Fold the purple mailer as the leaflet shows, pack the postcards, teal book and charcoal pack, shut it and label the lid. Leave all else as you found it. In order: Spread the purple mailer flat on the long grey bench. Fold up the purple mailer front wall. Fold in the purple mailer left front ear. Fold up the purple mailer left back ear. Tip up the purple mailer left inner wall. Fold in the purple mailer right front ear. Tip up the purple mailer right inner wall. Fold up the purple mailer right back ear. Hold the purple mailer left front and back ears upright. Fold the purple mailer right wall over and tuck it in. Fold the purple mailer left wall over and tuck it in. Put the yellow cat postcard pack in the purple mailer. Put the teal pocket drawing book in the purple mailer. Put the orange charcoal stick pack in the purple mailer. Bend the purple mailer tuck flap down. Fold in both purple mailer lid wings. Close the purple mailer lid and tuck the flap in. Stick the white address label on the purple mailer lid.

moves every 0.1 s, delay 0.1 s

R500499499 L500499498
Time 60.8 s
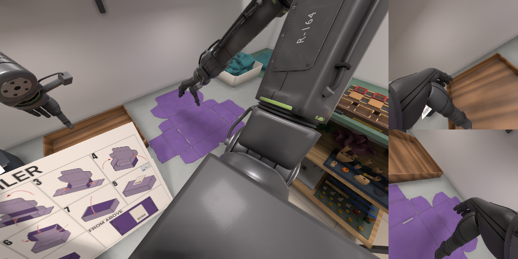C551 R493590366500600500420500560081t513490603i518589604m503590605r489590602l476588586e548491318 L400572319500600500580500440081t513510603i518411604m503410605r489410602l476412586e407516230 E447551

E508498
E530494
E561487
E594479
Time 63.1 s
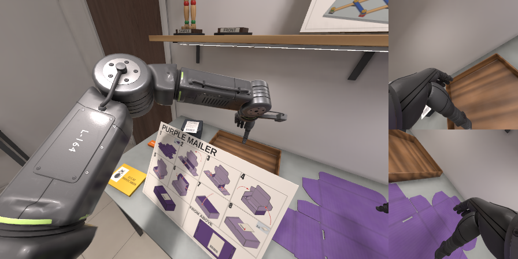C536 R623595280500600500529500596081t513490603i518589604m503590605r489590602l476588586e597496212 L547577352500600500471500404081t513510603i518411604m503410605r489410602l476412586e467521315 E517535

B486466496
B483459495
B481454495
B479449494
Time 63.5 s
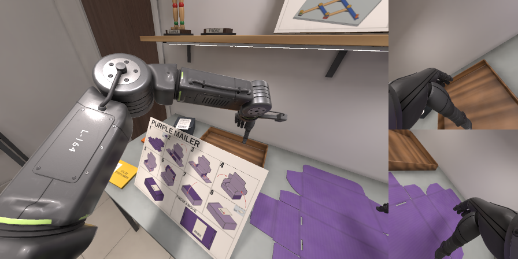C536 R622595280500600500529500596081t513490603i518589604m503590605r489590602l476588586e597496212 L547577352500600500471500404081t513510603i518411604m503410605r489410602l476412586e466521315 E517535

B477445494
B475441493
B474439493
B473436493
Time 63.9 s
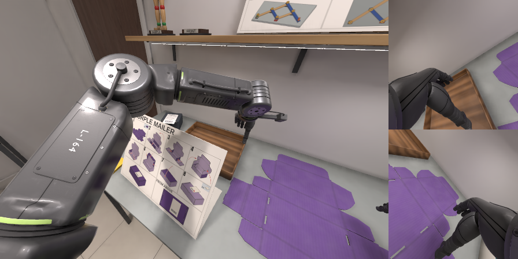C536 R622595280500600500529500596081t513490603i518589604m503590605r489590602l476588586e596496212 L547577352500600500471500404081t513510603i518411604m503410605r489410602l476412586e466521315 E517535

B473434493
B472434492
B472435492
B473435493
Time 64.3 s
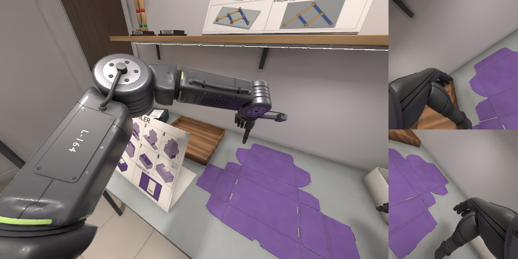C536 R622595280500600500529500596081t513490603i518589604m503590605r489590602l476588586e596496213 L547577352500600500471500404081t513510603i518411604m503410605r489410602l476412586e466521316 E517535

B474437493
B475440493
B476443493
B478447494
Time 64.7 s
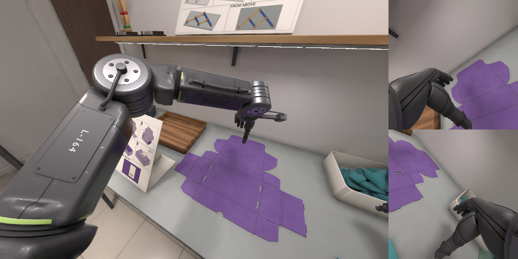C536 R622595281500600500529500596081t513490603i518589604m503590605r489590602l476588586e595496213 L547577353500600500471500404081t513510603i518411604m503410605r489410602l476412586e465522316 E517535

B480452495
B482458495
B485463496
B487470497
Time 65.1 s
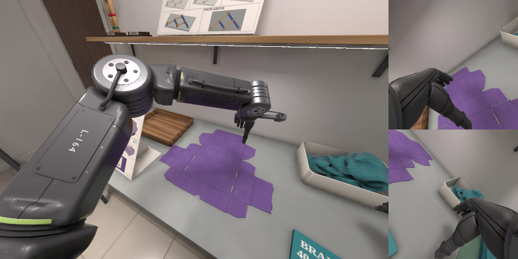C536 R622595281500600500529500596081t513490603i518589604m503590605r489590602l476588586e595496213 L547577353500600500471500404081t513510603i518411604m503410605r489410602l476412586e465522316 E517535

B490477498
B493484498
B497491499
hold
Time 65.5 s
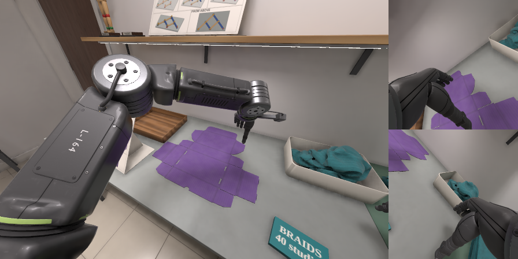C536 R622595281500600500529500596081t513490603i518589604m503590605r489590602l476588586e595496214 L547577353500600500471500404081t513510603i518411604m503410605r489410602l476412586e465522317 E517535

hold
hold
hold
hold
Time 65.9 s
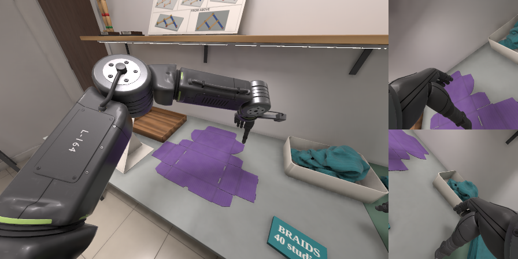C536 R622595281500600500529500596081t513490603i518589604m503590605r489590602l476588586e596496213 L547577352500600500471500404081t513510603i518411604m503410605r489410602l476412586e466522316 E517535

R500498499 L499498499
R499494500e501495502 L498495500e501496500
R498488500e501489502 L498488500e501490500
R498480499e501481501 L498480499e501482500
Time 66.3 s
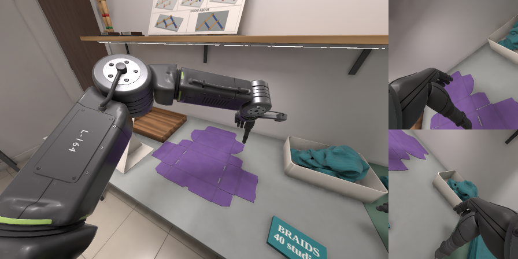C536 R622595281500600500529500596081t513490603i518589604m503590605r489590602l476588586e596496213 L547577352500600500471500404081t513510603i518411604m503410605r489410602l476412586e465521316 E517535

R498473499e499475502 L499473499e501476500
R499466499e497470500 L499467499e501472500
R499465499e498469500 L499466499e501471500
R499466499e499470500 L498466499e501470500
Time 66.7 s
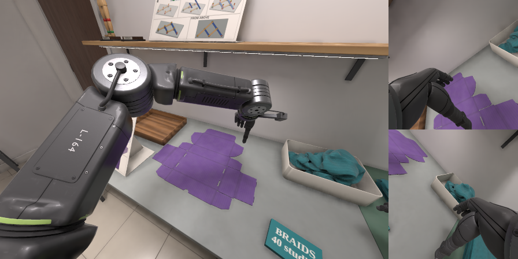C536 R622594281500600500529500596081t513490603i518589604m503590605r489590602l476588586e595495213 L547576352500600500471500404081t513510603i518411604m503410605r489410602l476412586e465521316 E517535

R499468499e500471500 L498468499e501471500
R499471499e501472502 L498471499e501472500
R499471500e501472502 L499471499e501473500
R498471500e501472501 L499471500e501473500
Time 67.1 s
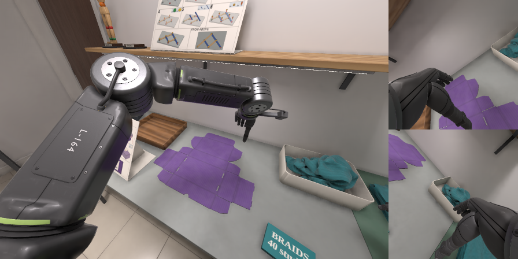C536 R622593280500600500529500596081t513490603i518589604m503590605r489590602l476588586e595495212 L547575352500600500471500404081t513510603i518411604m503410605r489410602l476412586e465521315 E517535

R498471500e501472502 L499472500e501473501
R498470499e501472501 L498471499e501472500
R499470499e501472501 L498471499e501472500
R499471499e501472502 L498471499e501473500
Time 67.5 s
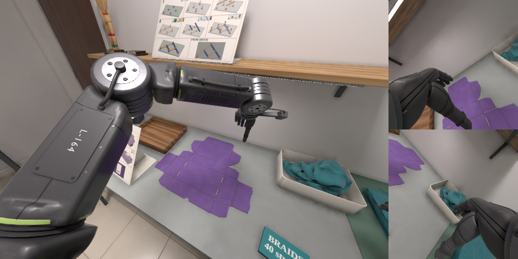C536 R622593281500600500529500596081t513490603i518589604m503590605r489590602l476588586e594495212 L547575352500600500471500404081t513510603i518411604m503410605r489410602l476412586e465521315 E517535

R499472499e501472502 L499471499e501473501
R499472499e501472502 L499471499e501473501
R499471499e501472502 L499472499e501473500
R498472499e501472503 L498473499e501473501
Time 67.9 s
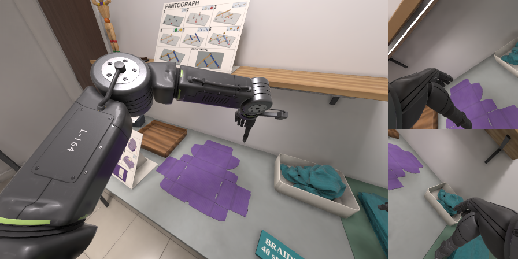C536 R622594281500600500529500596081t513490603i518589604m503590605r489590602l476588586e595495212 L547575352500600500471500404081t513510603i518411604m503410605r489410602l476412586e465521316 E517535

R498476499e505475503 L498477499e501474501
R498483499e506481503 L498483499e501480501
hold
hold
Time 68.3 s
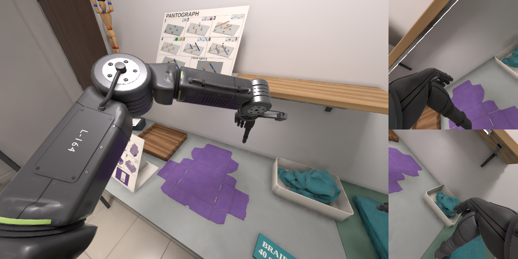C536 R622595281500600500529500596081t513490603i518589604m503590605r489590602l476588586e595496213 L547576352500600500471500404081t513510603i518411604m503410605r489410602l476412586e465521316 E517535

hold
hold
hold
hold
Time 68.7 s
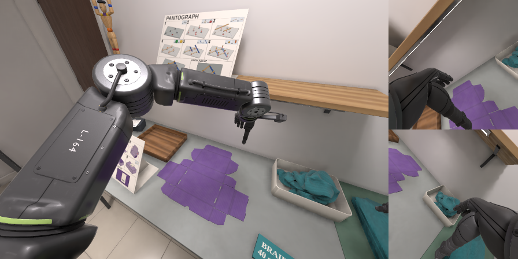C536 R622596281500600500529500596081t513490603i518589604m503590605r489590602l476588586e596496213 L547577352500600500471500404081t513510603i518411604m503410605r489410602l476412586e465522316 E517535

E488512
E463536
E435563
E418579
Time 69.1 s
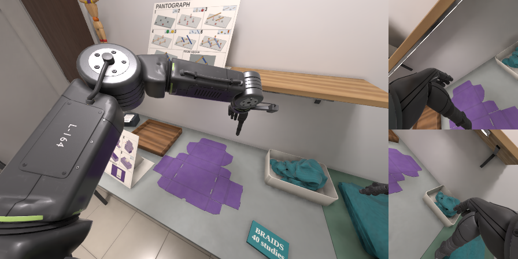C540 R618594291500600500522500598081t513490603i518589604m503590605r489590602l476588586e597495221 L537575356500600500478500402081t513510603i518411604m503410605r489410602l476412586e459520313 E513540

E422574
E447551
hold
hold
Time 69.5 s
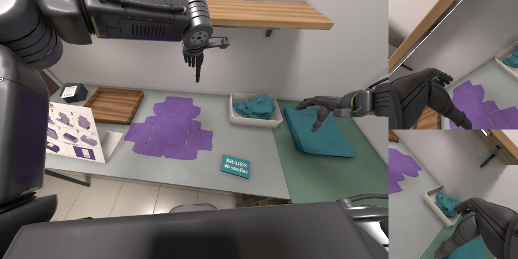C557 R595589326500600500492500600081t513490603i518589604m503590605r489590602l476588586e595490253 L499570365500600500508500400081t513510603i518411604m503410605r489410602l476412586e436515301 E496556

hold
hold
L499499499
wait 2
R500500499
R503504499501500499500
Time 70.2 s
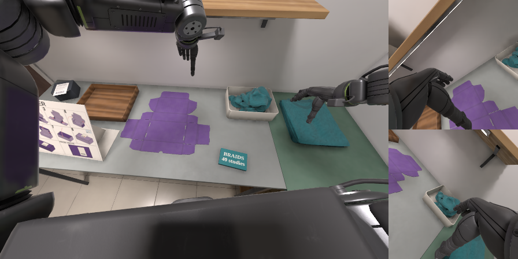C558 R593588328500600500490500599081t513490603i518589604m503590605r489590602l476588586e595489256 L496570366500600500510500401081t513510603i518411604m503410605r489410602l476412586e435515300 E494557

R507509499502499498500
R511517499503498497500
R513526498503498496500e539535492
R512536496503497495500e547547490
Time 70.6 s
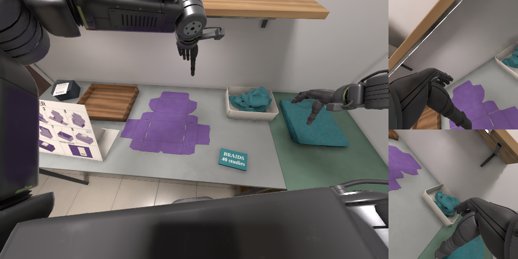C558 R596592328502600502489498599081t513490603i518589604m503590605r489590602l476588586e600492255 L496570366500600500510500401081t513510603i518411604m503410605r489410602l476412586e435515300 E494557

R508547494500495494500e551560491
R499557492497492493500e551572494
R486566489493487493500e547584499
R470571487490482494500e540593505
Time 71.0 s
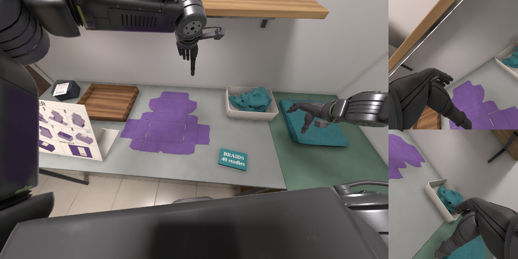C558 R598607327508600502483499599081t513490603i518589604m503590605r489590602l476588586e614509252 L496570366500600500510500401081t513510603i518411604m503410605r489410602l476412586e435515300 E494557

R453572485487476495500e531600510
R437569483486470497500e520603516
R423562481485464498500
R413552480486459500500
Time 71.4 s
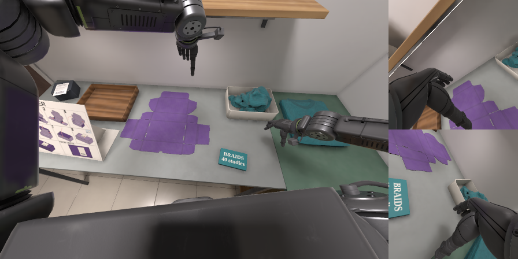C558 R585630322514599491459514590081t513490603i518589604m503590605r489590602l476588586e626539254 L496570366500600500510500401081t513510603i518411604m503410605r489410602l476412586e435515300 E494557

R408540479488456501500e485590532
R410529478491455503500
R417518479493457504500
R428509481495461504500
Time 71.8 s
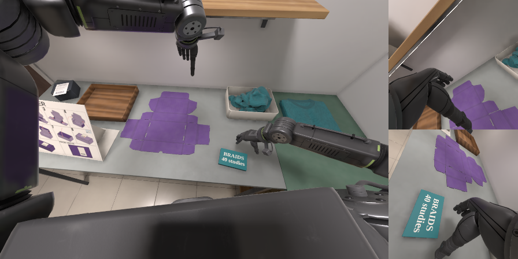C558 R558643316518597486424523560081t513490603i518589604m503590605r489590602l476588586e623568262 L496570366500600500510500401081t513510603i518411604m503410605r489410602l476412586e435515300 E494557

R441504484497467504500
R457501488499475504500
R473500492499484503500
R486499495
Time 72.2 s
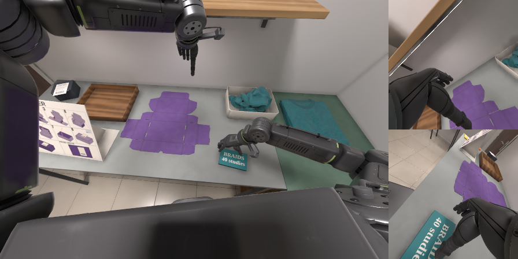C558 R540645311519598489407521529081t513490603i518589604m503590605r489590602l476588586e615583271 L496570365500600500510500401081t513510603i518411604m503410605r489410602l476412586e435515300 E494557

hold
hold
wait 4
R499499499
hold
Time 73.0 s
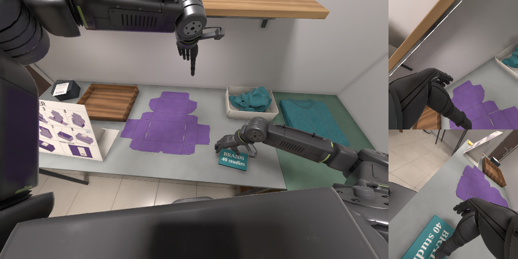C558 R538645311518598489405521525081t513490603i518589604m503590605r489590602l476588586e614585272 L496570365500600500510500401081t513510603i518411604m503410605r489410602l476412586e435515300 E494557

hold
R499499498
L498503499500501499500
L497510501499503498500e492514506
R499499499 L494521503497505495500e484527510
L491533505496507493500e476542513
L485544507496509491500e468555513
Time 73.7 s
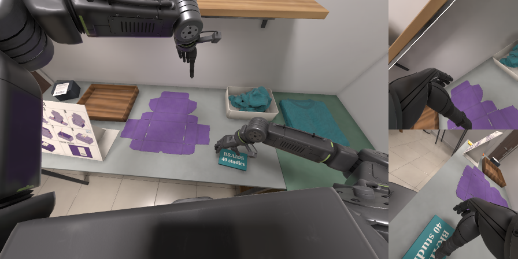C558 R538645311518598489405520525081t513490603i518589604m503590605r489590602l476588586e614584272 L495574366502600498507498400081t513510603i518411604m503410605r489410602l476412586e433518301 E494557

L478554508497509490500e460567509
L468563508498509489500e454580503
Re499500501 L456571507499507489500e451588494
L443579504501504491500e448592481
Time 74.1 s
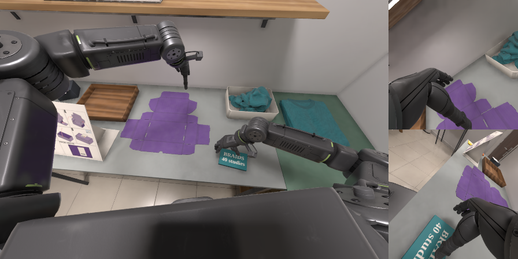C558 R538645311518598489405520525081t513490603i518589604m503590605r489590602l476588586e614585272 L489591369513599493496494400081t513510603i518411604m503410605r489410602l476412586e422537305 E494557

L431584499503501494500e449590469
L420587493504499499500e451585457
L413586485504498503500e455576449
L410582477504497507500e460564444
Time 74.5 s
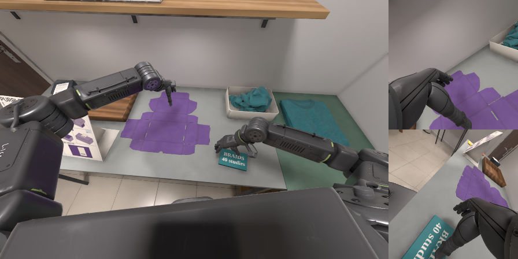C558 R538644310518598489405521525081t513490603i518589604m503590605r489590602l476588586e614584272 L469617369519598496494497400081t513510603i518411604m503410605r489410602l476412586e406565297 E494557

L412574471503497510500e465551443
L418563468502497512500e471538447
L429551469502498512500e477527454
L444538473501499511500e483518463
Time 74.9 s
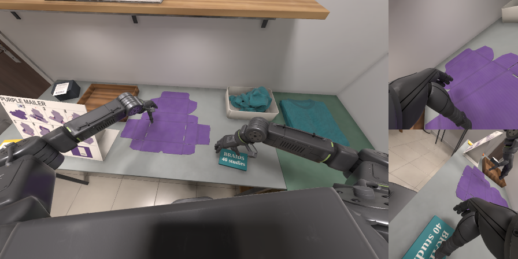C558 R538644311518598489405521525081t513490603i518589604m503590605r489590602l476588586e614584272 L441640362509600499497499400081t513510603i518411604m503410605r489410602l476412586e394583280 E494557

L462524480501499508500e489511475
L478513488
L490505494500500503500
hold
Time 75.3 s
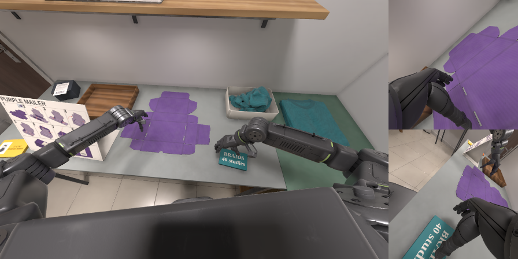C558 R538644311518598489405521525081t513490603i518589604m503590605r489590602l476588586e614584273 L429648356501600500498500400081t513510603i518411604m503410605r489410602l476412586e389587270 E494557

L500500499
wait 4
L500498498
hold
hold
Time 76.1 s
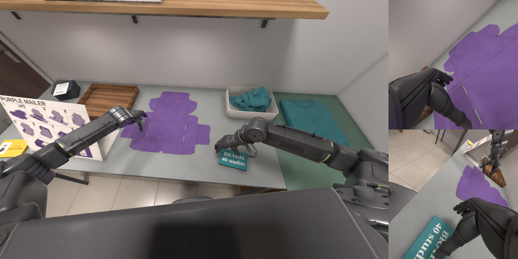C558 R538644311518598489405521525081t513490603i518589604m503590605r489590602l476588586e614584272 L429648355500600500497500400081t513510603i518411604m503410605r489410602l476412586e389587269 E494557

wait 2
Lm500503500
Li498500500m500520498r500513501l500504502
Li496500500m501543484r500537494l502524506
Li496500500m502547463r502553471l505549493
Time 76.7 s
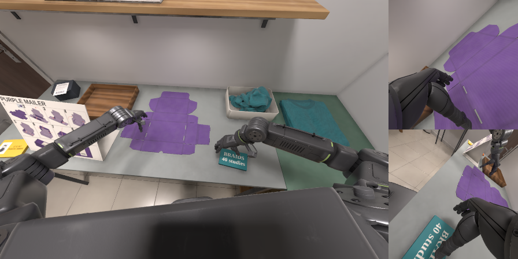C558 R538644311518598489405521525081t513490603i518589604m503590605r489590602l476588586e614584272 L428648355500600500497500400081t513510603i517411604m503416605r489413603l476413586e389587269 E494557

Li497500500m501530463r502541456l506550469
Lm501511476r502520464l504529462
Ll501507471
Lm500501495r500500496l500500490
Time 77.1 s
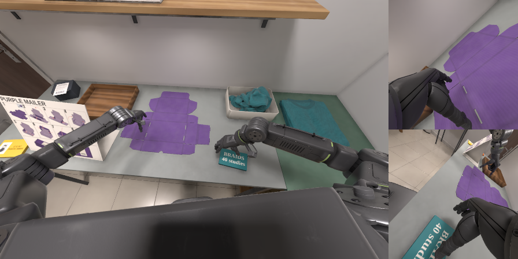C558 R538644311518598489405521525081t513490603i518589604m503590605r489590602l476588586e614584272 L428648355500600500497500400061t513510603i513411604m505462567r491466563l482468563e389587269 E494557

L500500499t500499500i500501500r500499495l500500495
R500503499 L501506499t500493501i500507501r500499496
R501507499 L501514499501501500500t500491500i500509499
R501511498 L502521499501502500500t500492498i500508497
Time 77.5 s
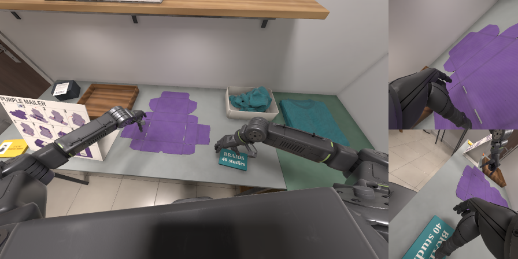C558 R538645311518598489405521525081t513490603i518589604m503590605r489590602l476588586e614585272 L429648355500600500497500400057t513508604i513414604m505463562r491466556l482468551e389587269 E494557

R501513498501500500500 L501524498501503500500t500493495i500505495
R501514498 L502525498501503500500t500493500i500506501
R501514499 L501525498502503500500t500501500i500500499
R501514499 L501522498t500499499i499500500
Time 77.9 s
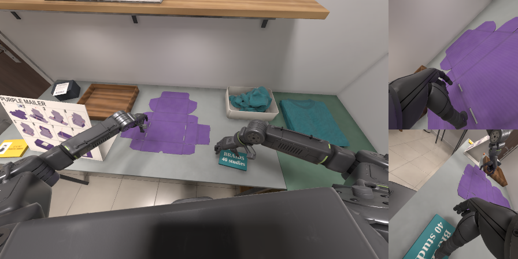C558 R538648311518598490405521525081t513490603i518589604m503590605r489590602l476588586e614586272 L429655355500600501495501400042t513498601i513423601m505463562r491466556l482468550e391590269 E494557

R501513499 L501518498t500493498i500507498m500500499r500500499l501499499
R501514498500500499500 L500513499t500501498i500499498m501500500r501500500l501500500
R501513498 L500511499t499500500i500501500r501500500
R500510498 L500508499t500495500i500505500m500500499r500500498l500500499
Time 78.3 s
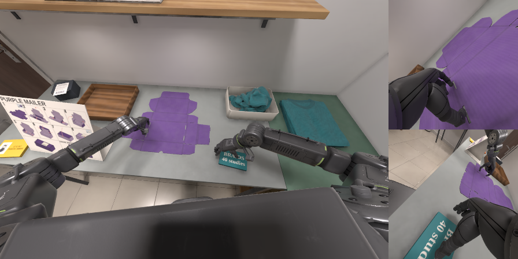C558 R539653311519598490405521525081t513490603i518589604m503590605r489590602l476588586e613587271 L429661355500600502493502400036t513494601i513428601m505463562r492466555l482467549e392593269 E494557

Lt500501498i500498499m499500500r499500500l500500501
Lt500503498l500500501
Lm500500501r500500501l500500501
hold
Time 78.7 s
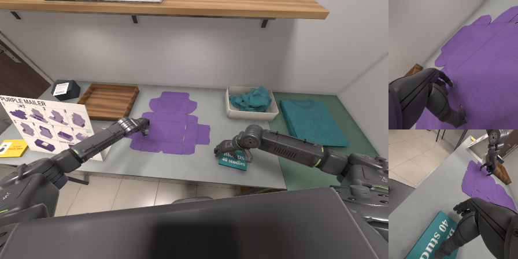C558 R539656310519598490406521525081t513490603i518589604m503590605r489590602l476588586e612589271 L429664355500600502493502400039t513496599i513426600m505463562r491466555l482467550e393594269 E494557

hold
L500501499499501500500
L500503499498501500500
L500503500
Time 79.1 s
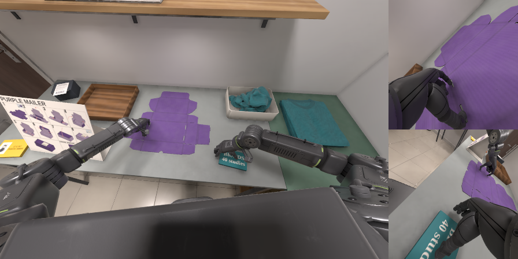C558 R539656310519598490406521525081t513490603i518589604m503590605r489590602l476588586e612589271 L429664355500600502493502400042t512498599i513423599m505463562r492466555l482467550e393594269 E494557

L500502500
hold
hold
hold
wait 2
